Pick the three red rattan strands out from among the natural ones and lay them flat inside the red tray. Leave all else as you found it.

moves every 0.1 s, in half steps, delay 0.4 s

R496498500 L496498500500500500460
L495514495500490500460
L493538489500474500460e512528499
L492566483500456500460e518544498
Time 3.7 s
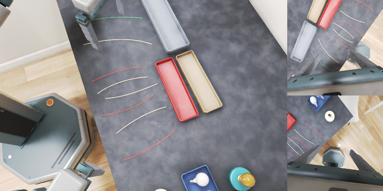C572 R459632229500600500450500413128e391579180 L468635344500600500450500413128e433594417

L493586479500444500460e521550496
L491594477500436500476e514542500
L489596474500434498500e512536499
L489598474500436498500e510528499
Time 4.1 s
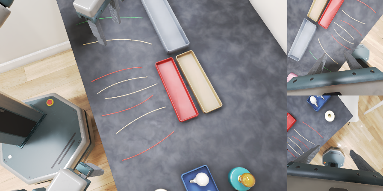C572 R459632229500600500450500413128e391579180 L468640342500600500462500408048e435598417

L489602474498436498500e510528497
L489602474498444500500e513524494
L489598474498454500500e518526488
L491584477498468500500e518526488
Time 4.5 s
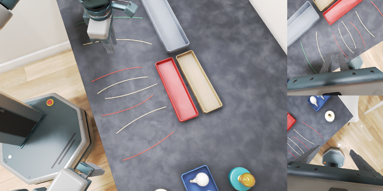C572 R459632229500600500450500413128e391579180 L466658338500600501499501400024e437604416

L492564481e516518486
L494540487e509512493
L495518493500498498500e507506495
hold
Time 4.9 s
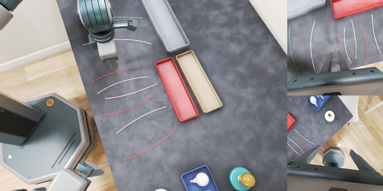C572 R459632229500600500450500413128e391578180 L465675334500600501529501404024e440608415

hold
hold
hold
hold
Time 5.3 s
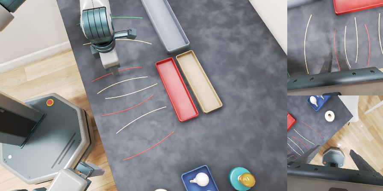C572 R459632229500600500450500413128e391579180 L464680333500600500532500405024e441610414

L496496500
L496494498
hold
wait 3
L498504500
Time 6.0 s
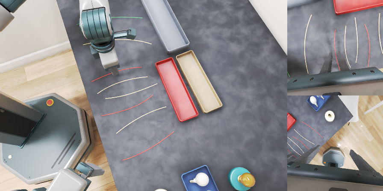C572 R459632229500600500450500413128e391579180 L464680332500600500532500405024e441610414

L498508498
L498512498
L498512500
L496512500
L496512500
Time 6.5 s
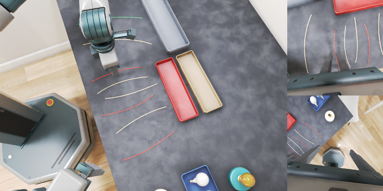C572 R459632229500600500450500413128e391579180 L464681332500600500532500405024e441610414

L496512500
L498510500
L498510500
L498510500
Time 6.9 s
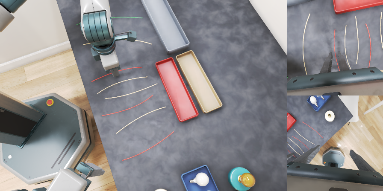C572 R459632229500600500450500413128e391579180 L464683332500600500532500405024e442611414

L498498500
hold
hold
hold
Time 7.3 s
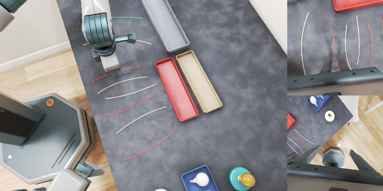C572 R459632229500600500450500413128e391579180 L464685332500600500532500405023e442611414

hold
hold
L496498500500500500476
hold
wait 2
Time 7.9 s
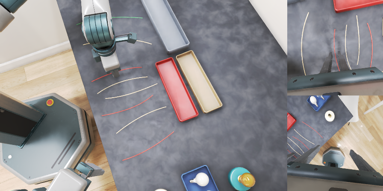C572 R459632229500600500450500413128e391579180 L464685332500600500532500405024e442611414

hold
L500480498500498500500
L502450498500494500500
L519428492500482500500
L540422487500466500500
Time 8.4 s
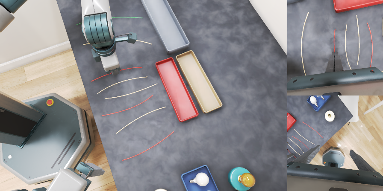C572 R459632229500600500450500413128e391579180 L464685332500600500532500405001e441611414

L563442480500448500500
L576466475500438500500e534462456
L582486474500432500500e536466452
L584494474500432498500e536470450
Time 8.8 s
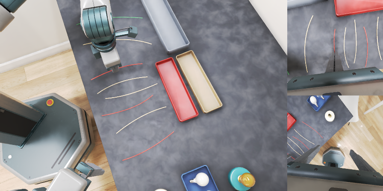C572 R459632229500600500450500413128e391579180 L467675331500600500540500409001e442608412

L584496474500432498500e537474448
L584498474500432498500e535474448
L584498474500430498500
L584498474500430498500
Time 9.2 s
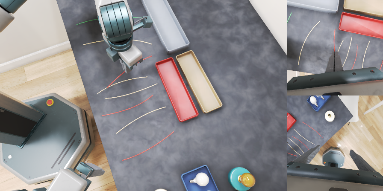C572 R459632229500600500450500413128e391579180 L481671327499600500572501431001e448602405

L584498474500430496500
L584498474500430496500
L584498474500432496500
L584496474500432498500e535486430
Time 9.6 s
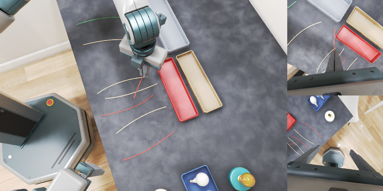C572 R459632229500600500450500413128e391579180 L496671323499600500594501466001e454598396

L580500474500436498500e533488429
L574508475500440498500e530496433
L559518481500454496500e527506445
L542526487500470498500e521514458
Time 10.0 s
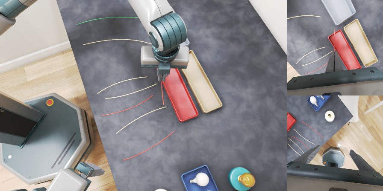C572 R459632229500600500450500413128e391579180 L511672318499600500600501507001e460596385

L523524493e511512477
L510514497
hold
L498498500498500498500
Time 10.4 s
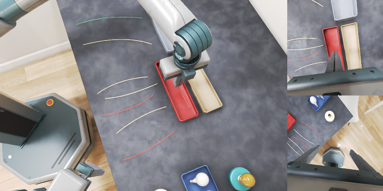C572 R459632229500600500450500413128e391578180 L523674315499600500593501536001e464596376

hold
hold
L496498500
L492508499
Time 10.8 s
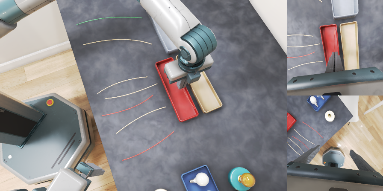C572 R459632229500600500450500413128e391578180 L524677314499600500592501538001e465597374

L486518498
L488528499
L492530499
L496526498
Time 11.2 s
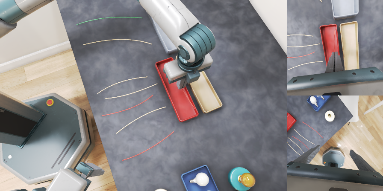C572 R459632229500600500450500413128e391579180 L524677314500600500592500538001e465597375

L496520498
L496510500
hold
hold
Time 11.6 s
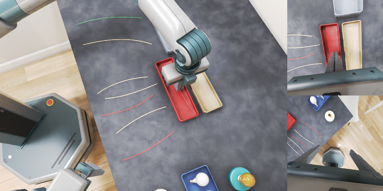C572 R459632229500600500450500413128e391579180 L523682314500600500592500538001e465599376

hold
L498498500500500500510
hold
hold
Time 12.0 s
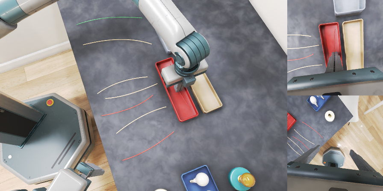C572 R459632229500600500450500413128e391579180 L523684314500600500592500538001e465600376

hold
L496494498
L496484500
L498470500
L498454500
L498448500e497476492
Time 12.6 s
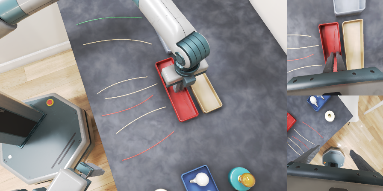C572 R459632229500600500450500413128e391579180 L523684314500600500592501538011e465600376

L496460500e499480490
L496478500e501490490
hold
hold
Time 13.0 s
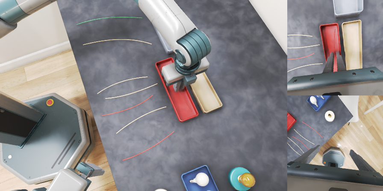C572 R459632229500600500450500413128e391579180 L523679314500600499592500538011e465598376

hold
L479488491500520498513
L458480483500540498500
L442478477500558500500
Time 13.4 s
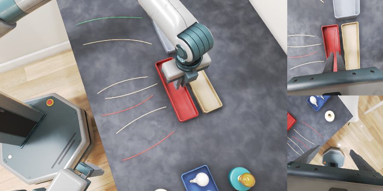C572 R459632229500600500450500413128e391579180 L523676314500600500592500538011e464596376

L435484474502564500500
L435492474502568500500
L433496474500570500500e497496506
L433496474500570502500
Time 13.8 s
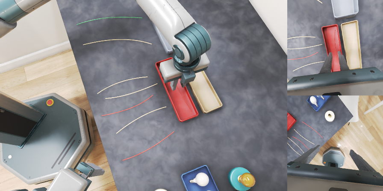C572 R459632229500600500450500413128e391579180 L519674313500600500597500525024e463595378

L433496474500570502500
L433498472500570502500
L433498472500570502500
L433498472500570500500
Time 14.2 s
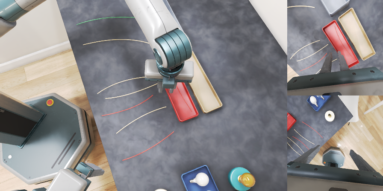C572 R459632229500600500450500413128e391578180 L508673308501600500599499484024e462595380

L433498474500570500500e501496494
L431502473500570500500
L431508471500568502500
L435520474500560502500
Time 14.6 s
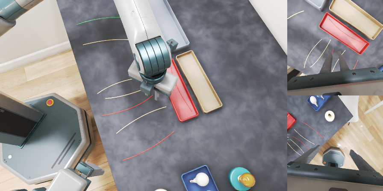C572 R459632229500600500450500413128e391579180 L497673303500600500583500445024e462595381

L440532477500550502500
L454540482500534500500
L469540486500520500500
L483528492
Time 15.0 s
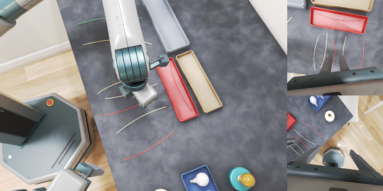C572 R459632229500600500450500413128e391579180 L486674299501600500554500416024e462595380

hold
hold
hold
hold
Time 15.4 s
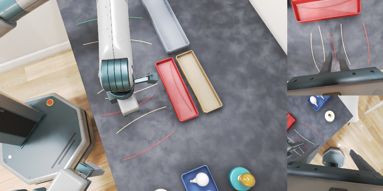C572 R459632229500600500450500413128e391579180 L479680296500600500536500407024e464598378

L498506500
L498516500500498500500e505504491
L496520500e505504493
L496516500
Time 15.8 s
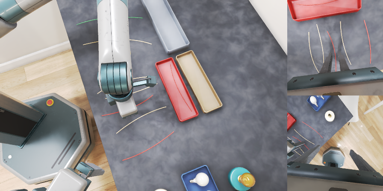C572 R459632229500600500450500413128e391579180 L478682296500600500535500406024e464598378

hold
hold
hold
L498498500500500500476
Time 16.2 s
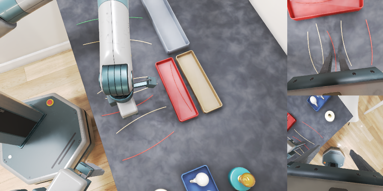C572 R459632229500600500450500413128e391578180 L478685296500600500536500407024e464599378

hold
hold
hold
L498494500
L500472500500498500500
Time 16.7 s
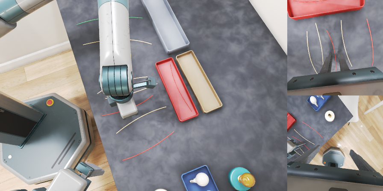C572 R459632229500600500450500413128e391578180 L478685296500600500536500407002e464599378

L504446502500494500500
L515428508500478500500
L531426514500462500500
L544448519500448500500
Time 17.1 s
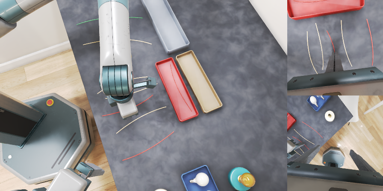C572 R459632229500600500450500413128e391579180 L478684296500600500536500407001e464598378

L552470522500440500500e494484501
L553488525502436500500e498494500
L556494523502434498500e500498498
L556496523502434498500e502502496
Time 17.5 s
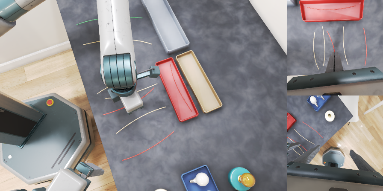C572 R459632229500600500450500413128e391578180 L483673298500600499553500415001e462595380

L555498525500434498500e503500494
L555498525500434498500
L555498525500434498500
L556496523500436498500
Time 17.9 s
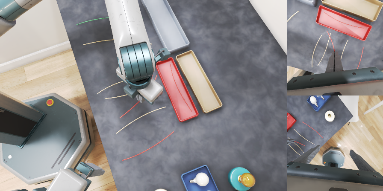C572 R459632229500600500450500413128e391579180 L493671302500600500581501442001e462594380

L556498523500436498500
L556498523500436498500
L553500525500436498500e508500483
L551506524500440498500e508500483
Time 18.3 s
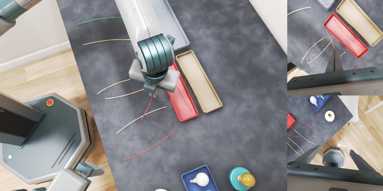C572 R459632229500600500450500413128e391579180 L503671306500600500598500478001e462594380

L546512522500448498500
L536520517500464498500
L523524511500480498500
L511518505
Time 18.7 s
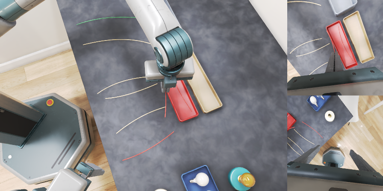C572 R459632229500600500450500413128e391579180 L513672310500600500599500516001e463594379

hold
hold
hold
L500508500
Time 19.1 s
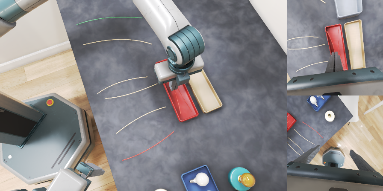C572 R459632229500600500450500413128e391578180 L518676313500600500595500532001e464596377

L502520500
L502530500500498500500
L500530500
L498526500
L498518500
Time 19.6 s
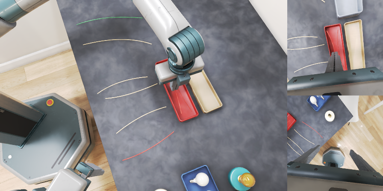C572 R459632229500600500450500413128e391578180 L519677313500600500595500532001e464597377

L498510500
hold
hold
hold
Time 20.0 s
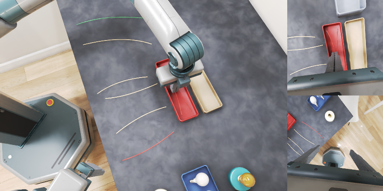C572 R459632229500600500450500413128e391578180 L519683313500600500594500533001e465599377

L496498500500500500510
hold
hold
hold
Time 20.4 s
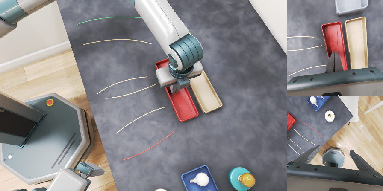C572 R459632229500600500450500413128e391578180 L519684313500600500594500533001e465600377

L498494498
L498484498
L498470498
L496454500e497478494
L496448500
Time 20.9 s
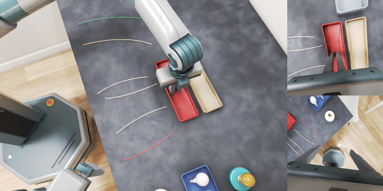C572 R459632229500600500450500413128e391578180 L519684313500600500594500533011e465600377

L496460500
L498478500
hold
hold
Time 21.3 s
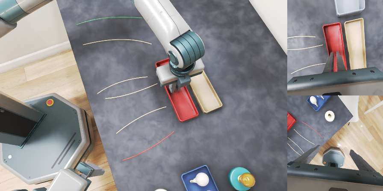C572 R459632229500600500450500413128e391579180 L519678313500600500594500533011e464597377

hold
R484490480 L485488474500520500513
R474484463 L476478451500540500500
R470480452 L465478425500558500500
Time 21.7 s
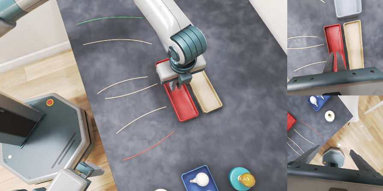C572 R459632229500600500450500413128e391579180 L519675313500600500594500533011e464596377

R473484458 L462484417500564500500
R483488476 L460492413500570500500e517492444
L460496415500570500500
L460498413500572500500
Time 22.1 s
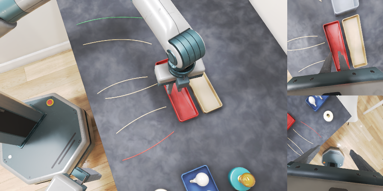C572 R457630224500600500450500413128e388578176 L516673306500600500599500515024e465595374

R496498500 L460498413500570500500
L459498410500572500500
L459496410500570500500e514498431
L459500410500570500500e513500427
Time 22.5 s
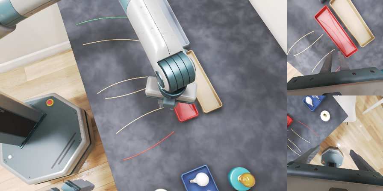C572 R455629222500600500450500413128e386578174 L510672291500600500596500473024e467593364

L460504413500568500500e513506427
L462520417500562500500e512516431
L467534427498552502500e512520435
L474542446498534502500e510522449
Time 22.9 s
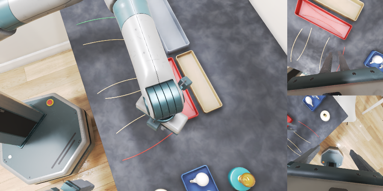C572 R455629221500600500450500413128e386577173 L503673276500600501576500436024e470593353

L482542466500518500500e508524465
L490528483
hold
hold
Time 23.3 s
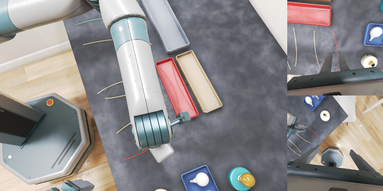C572 R455629221500600500450500413128e386578174 L498678263500600500552500414024e472595343

hold
hold
hold
hold
